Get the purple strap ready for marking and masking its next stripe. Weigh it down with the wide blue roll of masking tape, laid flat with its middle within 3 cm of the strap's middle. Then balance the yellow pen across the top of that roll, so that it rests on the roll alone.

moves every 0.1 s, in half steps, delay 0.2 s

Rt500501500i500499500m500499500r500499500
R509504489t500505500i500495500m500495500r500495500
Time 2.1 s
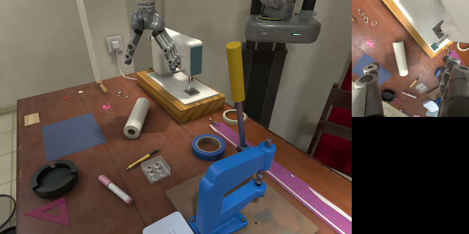C533 R475569459500600500597500474152t500408676i530590678m500590678r470590678e544449509

R525512473
R541522453500496500500t500504500i500496500m500496500r500496500
R555528437500490500500t500502501i500499500m500499500r500499500
R562532429500486500500t500513504i500494502m500494502r500494502
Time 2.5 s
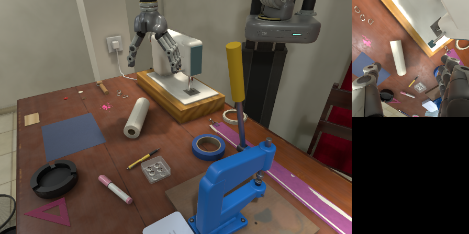C533 R482573452500600500597500476148t500413676i530585678m500585678r470585678e545449506

R566534424500484500500t500504501i500498500m500498500r500498500
R568534424500484500500t500513503i500493502m500493502r500493502
R568534424500484500500t500521503i500489502m500489502r500489502
R566534424500484500500t500499499i500501500m500501500r500501500
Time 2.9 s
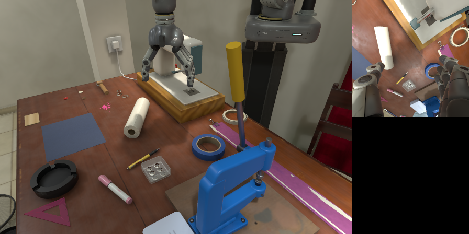C533 R495579437500600500599500487138t500420679i530581679m500581679r470581679e546451497

R568534424498482500500t500489496i500506498m500506498r500506498
R566536424498482500500
R566540426500484500500
R560548429500486500500
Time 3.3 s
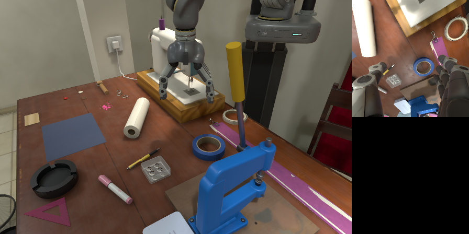C533 R510587420500600500600500500140t500418677i530582679m500582679r470582679e547455487

R555556437498488500500
R543560451498492500500
R530562466
R518556480
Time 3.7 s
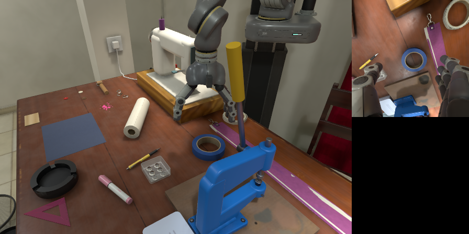C533 R522599407500600501600500509146t500415676i530584678m500584678r470584678e548463474

R509546491
R504530498
hold
hold
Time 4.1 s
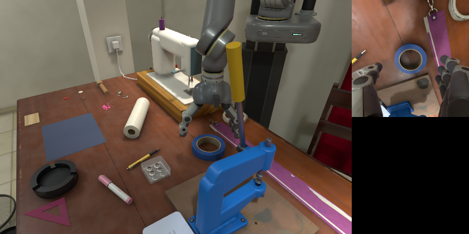C533 R524610404500600500600500509146t500414676i530584678m500584678r470584678e547470469

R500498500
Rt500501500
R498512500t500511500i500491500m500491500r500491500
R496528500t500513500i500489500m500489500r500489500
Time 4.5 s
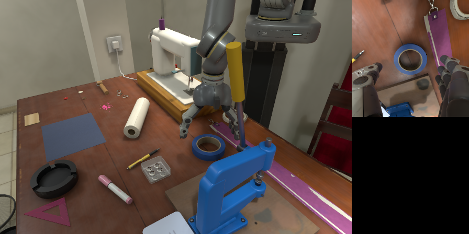C533 R524610404500600500600500509146t500415676i530584678m500584678r470584678e547470469

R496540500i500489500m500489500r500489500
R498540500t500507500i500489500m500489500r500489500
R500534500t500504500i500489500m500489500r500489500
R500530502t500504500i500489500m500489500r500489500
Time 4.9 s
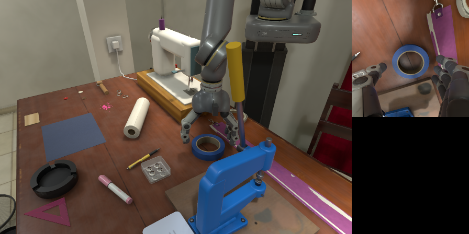C533 R524617404500600500600500509121t500427676i530571678m500571678r470571678e545475467

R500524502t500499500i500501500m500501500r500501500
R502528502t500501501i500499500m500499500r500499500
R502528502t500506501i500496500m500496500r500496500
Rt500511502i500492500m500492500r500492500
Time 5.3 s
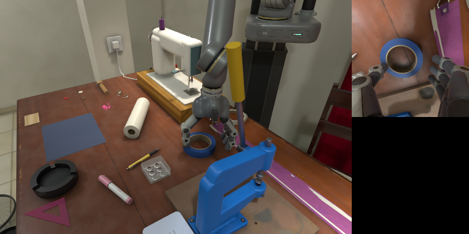C533 R523620403497600499600503508112t500429676i530565679m500565679r470565679e546476465

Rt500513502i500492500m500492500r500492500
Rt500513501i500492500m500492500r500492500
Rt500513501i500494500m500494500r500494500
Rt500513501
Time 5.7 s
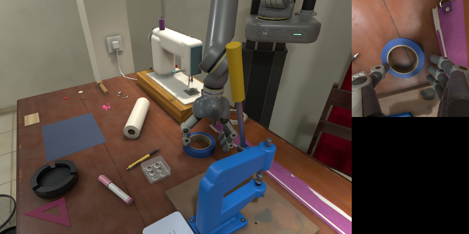C533 R522620403495600499600505508099t500434676i530556678m500556678r470556678e547476464

R511516505t500508501i500502500m500502500r500502500
R511504505t500495502i500515501m500515501r500515501
R508490503t500483501i500527500m500527500r500527500
R504474504t500483501i500523500m500523500r500523500
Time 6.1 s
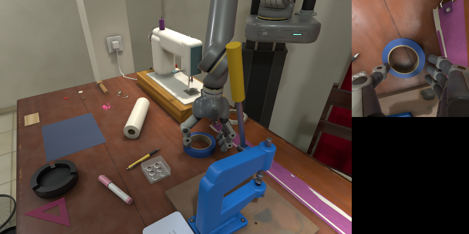C533 R523620403496600499600504509098t500435676i530556679m500556679r470556679e546476465

R491464505t500483499i500518498m500518498r500518498
R477464511
R466474516t500494499i500505499m500505499r500505499
R462486516
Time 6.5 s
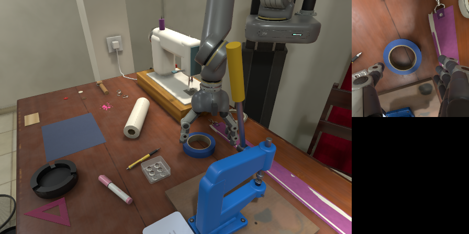C533 R521613405499600500600501509141t500417676i530582678m500582678r470582678e545472469

R471496513t500498500
hold
hold
R502498500
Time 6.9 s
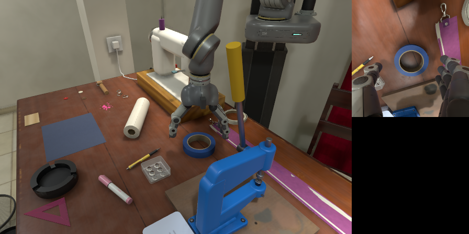C533 R515612407500600500600500509147t500414676i530584678m500584678r470584678e542472472

Rt500502500i500499500m500499500r500499500
R500514500t500510500i500490500m500490500r500490500
R502536498t500512500i500487500m500487500r500487500
R502546498t500510500i500488500m500488500r500488500
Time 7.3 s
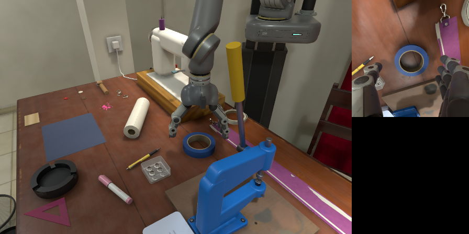C533 R516612408500600500600500509142t500416676i530581678m500581678r470581678e542473472

R502544500t500507500i500488500m500488500r500488500
R502534500t500505499i500488500m500488500r500488500
R502524500t500505499i500489500m500489500r500489500
R500514500t500507499i500495500m500501500r500495500
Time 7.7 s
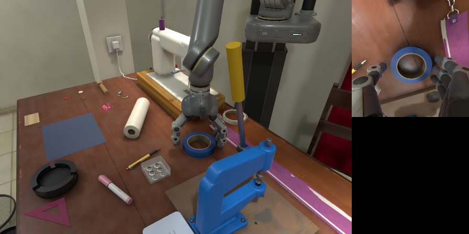C533 R516622407500600500600500509115t500427676i530565678m500565678r470565678e540479468

Rt500509500i500497500r500497500
R500502500t500499500m500497500
Rt500502501i500496500m500492500r500496500
Rt500506501i500494500m500489500r500494500
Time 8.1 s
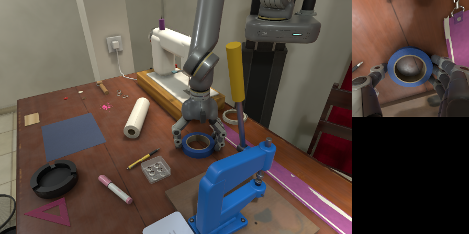C533 R516624407500600500600500509109t500433676i530559678m500565678r470559678e540480468

R500494500t500510501
R500486500t500515500i500491500m500488500r500491500
R500478500
R500472500m500487500
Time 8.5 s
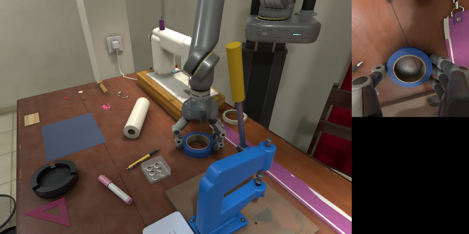C533 R516622407500600500600500509105t500433676i530555678m500561678r470555678e540479468

R500468500t500511500i500494500m500488500r500494500
R500468500t500508501i500496500m500490500r500496500
R500478502t500506501i500497500m500491500r500497500
Rt500505501i500498500m500492500r500498500
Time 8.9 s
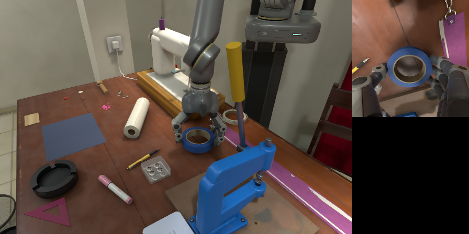C533 R516616407500600500600500509105t500433676i530554678m500561678r470554678e542475470

Rt500505500i500499500m500493500r500499500
Rt500504500
hold
R511496493t500503500
R530490479
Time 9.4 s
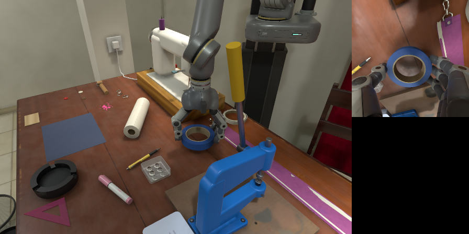C533 R516615407500600500600500509106t500431675i530554678m500560678r470554678e542474471

R552486464500506500500
R568486456500514500500m500494501
R569488454500524500500
R564492459500532500500m500495500
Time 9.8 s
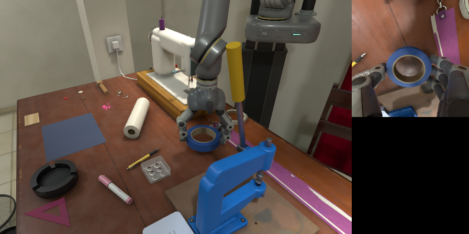C533 R524613402500600500600500505106t500430675i530554678m500560678r470553678e547473466

R558496461500534500500
R556498462500534500500
R556500464500536500500
R556500464500536500500
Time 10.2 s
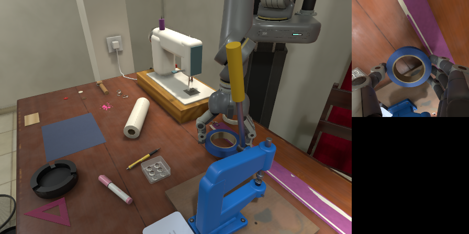C533 R538611392500600500598500481106t500430675i530554678m500560678r470553678e557472459

R556498464500534500500
R556498464500534500500
R556500462500536500500
R556500464500536500500
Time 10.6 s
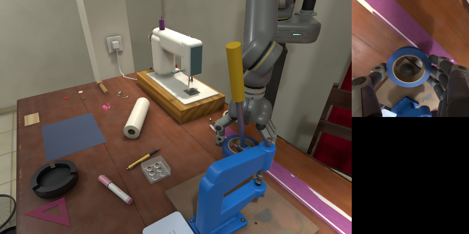C533 R551611384500600500589500455106t500430675i530554678m500560678r470553678e566473452

R562498459500532500500
R569500454500526500500
R569502454500516500500
R562502459
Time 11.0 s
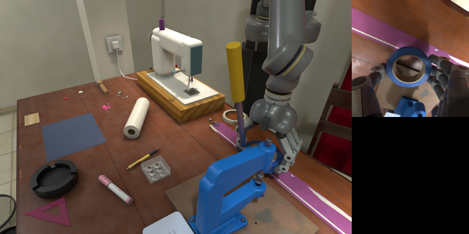C533 R564611375500600500574500433106t500430675i530554678m500560678r470553678e576476446

R551502466498500500500
R540506475
R523506485
R509504493
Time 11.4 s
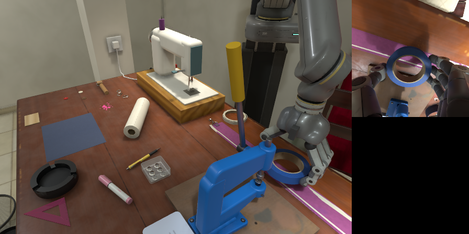C533 R577612367500600500571500430106t500430675i530554678m500560678r470553678e583479441

R500500498
hold
hold
R500510500500502500500
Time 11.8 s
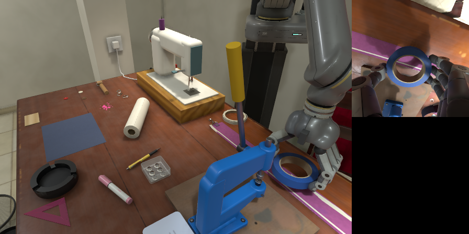C533 R579613365500600500571500430106t500430675i530554678m500560678r470553678e584480441

R504528498
R506538497
R504536498
R502526500
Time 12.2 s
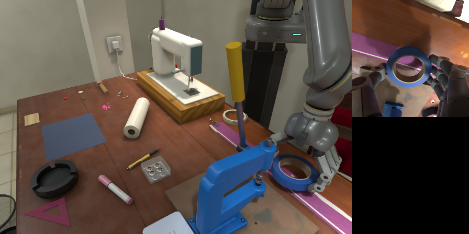C533 R579617365500600500571500429106t500430675i530554678m500560678r470553678e584484439

R502518500
R502510500
R500504500
hold
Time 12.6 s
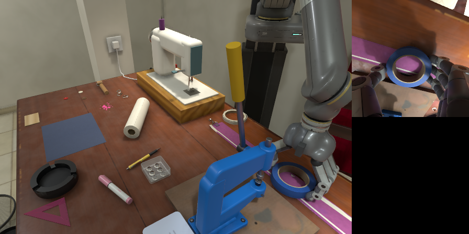C533 R580623365500600500571500429106t500430675i530554678m500560678r470553678e584487438

hold
Rt500502501
Rt500500502i500504500m500497501r500504500
Rt500494502i500517501m500505502r500517501
Rt500485502i500543495m500519502r500545496
Rt500481500i500555487m500523501r500552489
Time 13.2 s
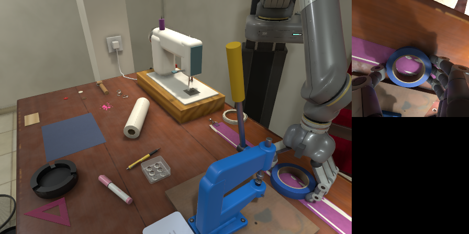C533 R580623365500600500571500429109t500428676i530558679m500561679r470558679e584487438

Rt500486500i500547484m500524498r500543486
Ri500531483m500515498r500526486
Rt500497500i500516489r500515489
Rt500496499i500509493r500513490
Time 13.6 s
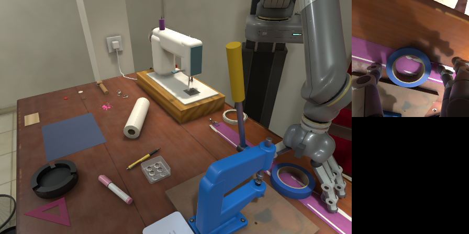C533 R580623365500600500571500429152t500411677i530616664m500588679r470612667e584487438

Rt500497499m500499500
R498484502t500507499m500490500
R494460505t500511499m500488500
R479440512t500510499i500501499m500489499
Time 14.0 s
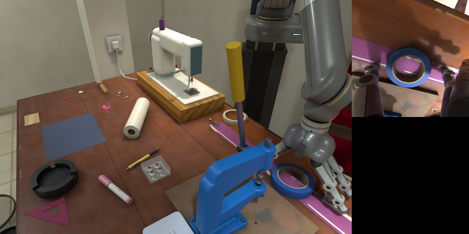C533 R580622365500600500571500429152t500410677i530624658m500588679r470625657e584486438

R459430527t500508499m500490499
R436442541t500508500m500489500
R421464553502498500500t500507500m500488500
R412484558502494500500t500507500m500487500
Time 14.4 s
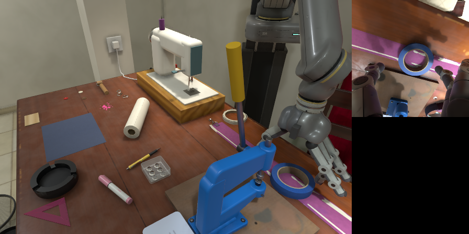C533 R571608370500600499571500429127t500422676i530623658m500573678r470625657e579474445

R408494559502492500500t500507499m500488500
R406500555502490500500t500507499m500488500
R403500547500488500500t500508499m500488500
R400500541500488500500t500508500m500488499
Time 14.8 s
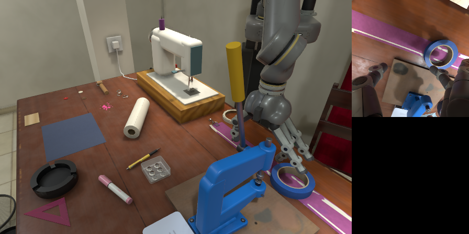C533 R551606383500600500575500434104t500430676i530623659m500558678r470625657e568470453

R397500536500488500500t500509500m500488494
R394502528502488500500t500510500m500488488
R392500524502488500500t500510500m500487484
R394500522500488500500t500510500m500489488
